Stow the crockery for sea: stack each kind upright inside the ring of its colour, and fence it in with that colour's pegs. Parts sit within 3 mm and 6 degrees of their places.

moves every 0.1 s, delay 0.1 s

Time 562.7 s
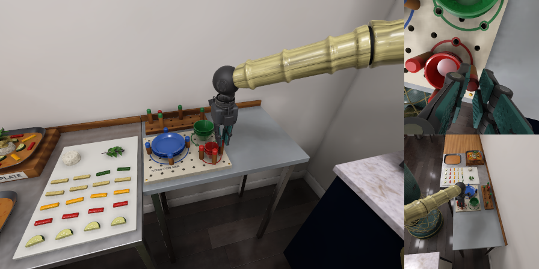C539 R521618388500600500597500524015e618517333 E496539

R500509500
R500509500
R500509500e500506503
R500508499e500506503
R500500500e500499500
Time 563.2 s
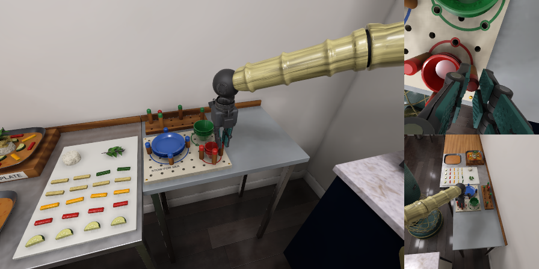C539 R521620388500600500597500524015e618518334 E496539

hold
hold
hold
hold
hold
R500500500500500499511
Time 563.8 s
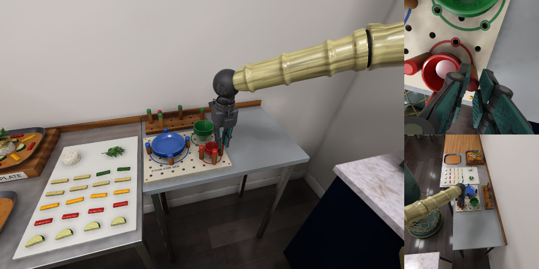C539 R521620388500600500597500524015e618518334 E496539

hold
hold
hold
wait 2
R499493500
R497486502
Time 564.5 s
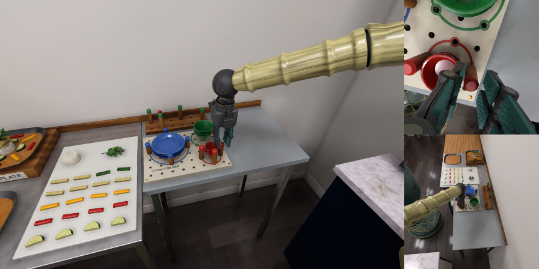C539 R521620388500600500597500524026e617517334 E496539

R487478510
R476475518
R467478527500500500500e469496515
R462484531500500500505e464501519
R461489533e459503521
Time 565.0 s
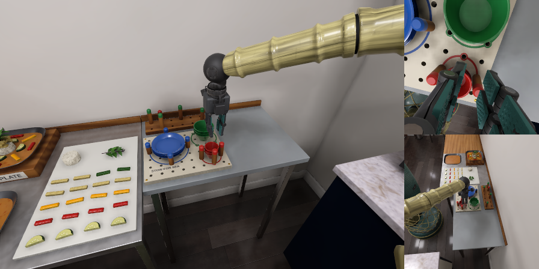C539 R512609395500600500597500524026e609514337 E496539

R459491533e457504520
R458493533e456507520
R459495534e456509519
R459497534e455511518
R459498534e454513517
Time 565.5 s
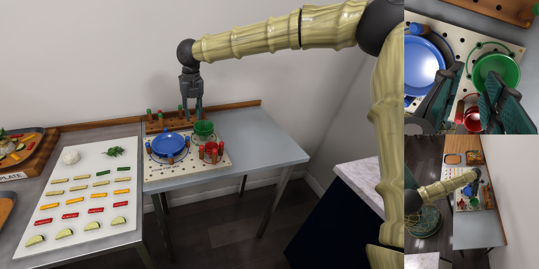C539 R490604413500600499597500524031e585517348 E496539

R459499534e452515515
R459500534e451517514
R459502534e449521513
R460506534e447524512
R460512534e446529510
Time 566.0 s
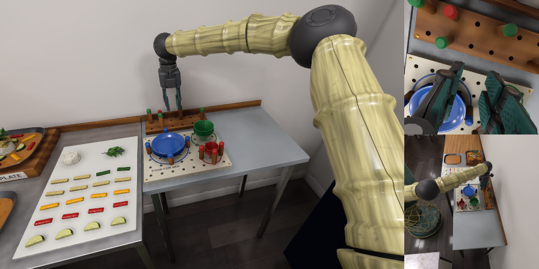C539 R468604432500600499597500524031e558526356 E496539

R463518532e447533509
R471527524e459534507
R481532516
R492527508
R498518503
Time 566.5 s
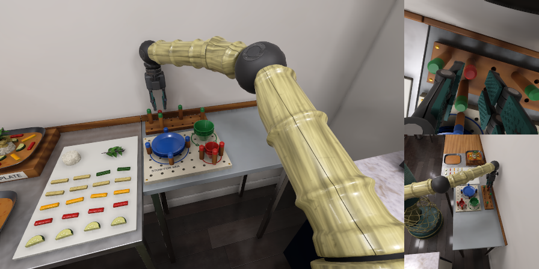C539 R451615446500600499597500524031e534543361 E496539

R501508500
hold
R501500500
hold
hold
